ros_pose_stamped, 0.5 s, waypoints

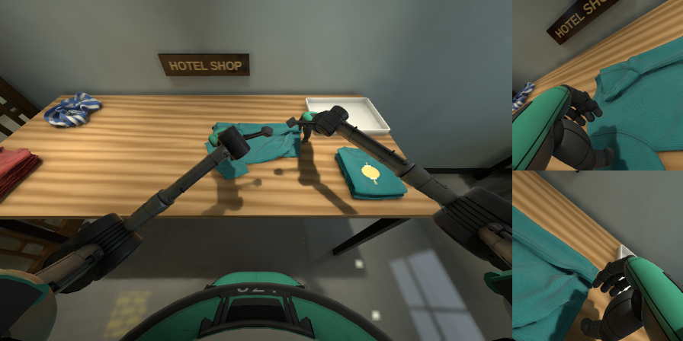R 634 -184 869, 20 1 -98, 98 1 20, 48, tips 15 15 124, 21 78 125, 4 78 125, -13 78 122, -28 80 109. L 543 98 872, 19 8 -98, -88 -43 -20, 48, tips 15 -15 125, 21 -78 126, 4 -78 125, -13 -79 122, -28 -81 109. Base. Head 0 48. Camera 117 0 1323, 60 0 -80, 0 -100 0
right_pose: {position: {x: 0.6336, y: -0.1840, z: 0.8685}, orientation: {x: 0.701, y: 0.706, z: 0.074, w: 0.069}}
right_gripper: {position: 0.0477}
right_thumb: {thumb_x: 0.0147, thumb_y: 0.0153, thumb_z: 0.1244}
right_index: {index_x: 0.0211, index_y: 0.0780, index_z: 0.1254}
right_middle: {middle_x: 0.0040, middle_y: 0.0780, middle_z: 0.1252}
right_ring: {ring_x: -0.0128, ring_y: 0.0784, ring_z: 0.1216}
right_little: {little_x: -0.0279, little_y: 0.0804, little_z: 0.1093}
left_pose: {position: {x: 0.5427, y: 0.0983, z: 0.8719}, orientation: {x: -0.842, y: 0.529, z: -0.058, w: 0.085}}
left_gripper: {position: 0.0482}
left_thumb: {thumb_x: 0.0145, thumb_y: -0.0152, thumb_z: 0.1246}
left_index: {index_x: 0.0208, index_y: -0.0783, index_z: 0.1256}
left_middle: {middle_x: 0.0039, middle_y: -0.0785, middle_z: 0.1254}
left_ring: {ring_x: -0.0129, ring_y: -0.0788, ring_z: 0.1216}
left_little: {little_x: -0.0277, little_y: -0.0806, little_z: 0.1092}
base: {forward: 0.0000, left: 0.0000, turn_left: 0.000}
head: {pan: 0.001, tilt: 0.839}

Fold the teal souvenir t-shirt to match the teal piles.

right_pose: {position: {x: 0.5894, y: -0.1497, z: 0.8674}, orientation: {x: 0.705, y: 0.709, z: 0.016, w: 0.011}}
right_gripper: {position: 0.0480}
right_thumb: {thumb_x: 0.0148, thumb_y: 0.0149, thumb_z: 0.1244}
right_index: {index_x: 0.0211, index_y: 0.0781, index_z: 0.1254}
right_middle: {middle_x: 0.0041, middle_y: 0.0781, middle_z: 0.1252}
right_ring: {ring_x: -0.0128, ring_y: 0.0786, ring_z: 0.1216}
right_little: {little_x: -0.0279, little_y: 0.0806, little_z: 0.1093}
left_pose: {position: {x: 0.4934, y: 0.0959, z: 0.8681}, orientation: {x: -0.837, y: 0.548, z: -0.011, w: 0.012}}
left_gripper: {position: 0.0486}
left_thumb: {thumb_x: 0.0147, thumb_y: -0.0148, thumb_z: 0.1246}
left_index: {index_x: 0.0208, index_y: -0.0787, index_z: 0.1256}
left_middle: {middle_x: 0.0039, middle_y: -0.0789, middle_z: 0.1254}
left_ring: {ring_x: -0.0129, ring_y: -0.0791, ring_z: 0.1216}
left_little: {little_x: -0.0276, little_y: -0.0804, little_z: 0.1091}
